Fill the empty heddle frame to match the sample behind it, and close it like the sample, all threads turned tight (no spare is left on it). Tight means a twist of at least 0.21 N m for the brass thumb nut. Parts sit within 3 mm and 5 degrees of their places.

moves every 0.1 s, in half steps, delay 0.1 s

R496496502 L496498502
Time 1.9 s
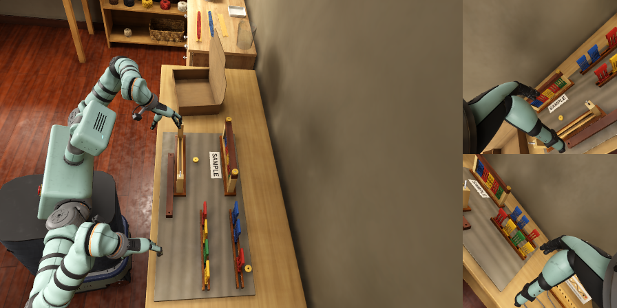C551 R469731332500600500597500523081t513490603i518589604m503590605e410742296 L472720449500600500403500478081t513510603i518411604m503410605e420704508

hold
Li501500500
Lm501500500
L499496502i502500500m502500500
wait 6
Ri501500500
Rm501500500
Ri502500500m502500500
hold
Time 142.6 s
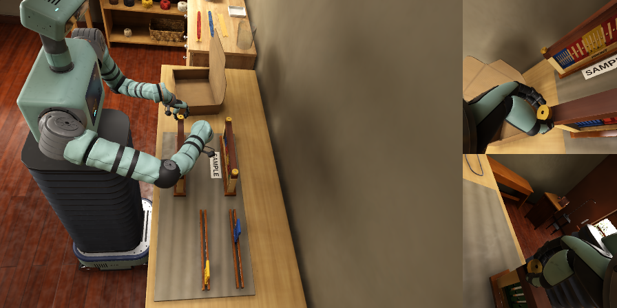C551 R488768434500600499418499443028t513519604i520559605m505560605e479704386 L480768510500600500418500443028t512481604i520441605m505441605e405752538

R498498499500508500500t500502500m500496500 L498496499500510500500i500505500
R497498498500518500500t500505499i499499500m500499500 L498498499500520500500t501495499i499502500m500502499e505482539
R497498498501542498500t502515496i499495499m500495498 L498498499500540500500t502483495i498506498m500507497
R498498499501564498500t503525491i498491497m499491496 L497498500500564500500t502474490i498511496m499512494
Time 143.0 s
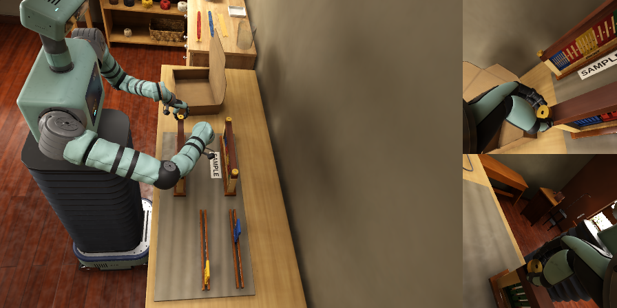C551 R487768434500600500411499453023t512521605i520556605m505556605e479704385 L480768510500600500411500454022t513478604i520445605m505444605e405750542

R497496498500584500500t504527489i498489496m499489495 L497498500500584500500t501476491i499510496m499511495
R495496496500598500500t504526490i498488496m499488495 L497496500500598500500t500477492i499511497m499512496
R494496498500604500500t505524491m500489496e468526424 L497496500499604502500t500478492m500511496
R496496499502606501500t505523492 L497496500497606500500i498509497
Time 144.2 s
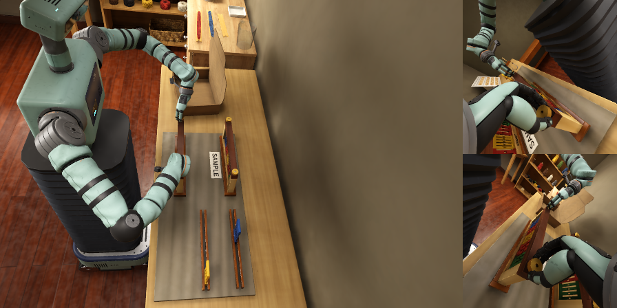C551 R487768433500600499522501597020t512524604i520556605m505556605e458711345 L479768511500600500522500598020t513477604i520445605m505444605e425712573

R496498502501606498500t503516495 L500496497500606500500t500484495
R499498502501606498500 L500496497500606500500
R499498502501606498500 L498496499500606500500
R499498502500604497500e465596584 L500496497500604500500
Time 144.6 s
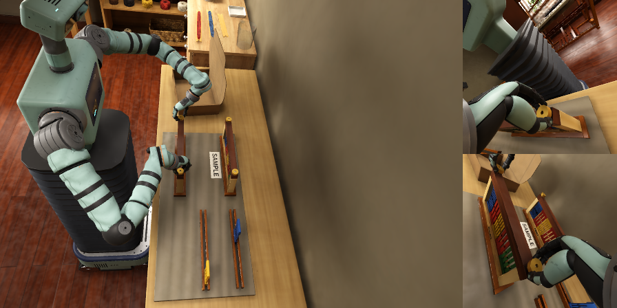C551 R487768434499600500585501552020t512523604i520555605m505555605e449726348 L480768511500600499585500552019t513477604i520446605m505445605e442711563

R499496502500590497500 L500496497500590500500
R499496502500568497500 L500496497503568500500
R497496500498538499500 L497496498503538500500t499484495i499506498m500508497
R497496500498514499500 L497496498500514500500
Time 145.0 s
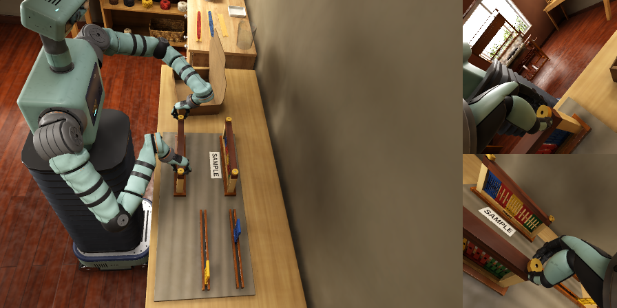C551 R487768434500600501600501495020t511523604i520555605m505555605e441744365 L480768511500600500600500496019t513477604i520446605m505445605e451708554

Rt505516496
hold
Rt504512497i499494498m500495498 Lt499489497i499504499m500506498
R498498499500498500500t500504499i500498500m500498500 L497496498500498500500t500496499i500501499m500502499
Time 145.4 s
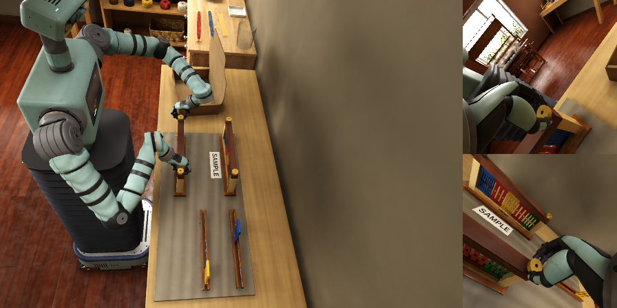C551 R487768434500600500600500492020t512523605i520556605m505555605e439745368 L480768511500600499600500493020t513477604i520446605m505445605e452708553

R499498502500494500500t499500500i500501500m500501500 L497496498500494500500t500501500i500499500m500499500
R499496502500482500500t499499500m500502500 L498496499500482500500t500501500i500499500m500499500
R498496499500466500500t500499500i500502500m500502500 L498496499500466500500t500501500i500498500m500498500
R498498499500438500500t500498500i500502500m500502500e536434424 L498498499500438500500t500502500i500498500m500498500e474514523
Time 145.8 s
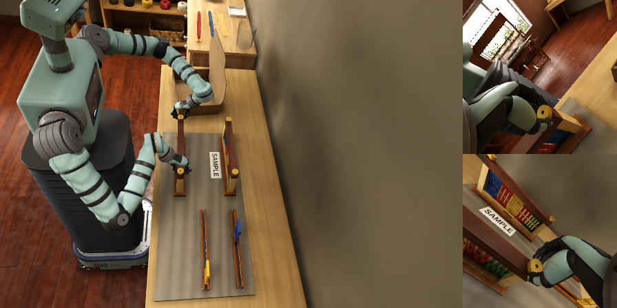C551 R487768434500600500600500503024t512521605i520557605m505557605e441744365 L480768511500600499600500503023t513479604i520444605m505443605e451708554

R498498499500412500500i500502500 L497498498500414500500i500498500
R497498498502402501500 L496498499500404500500
R496496499502402501500 L497498500500402500500
R496496499502402501500 L497498500500402500500
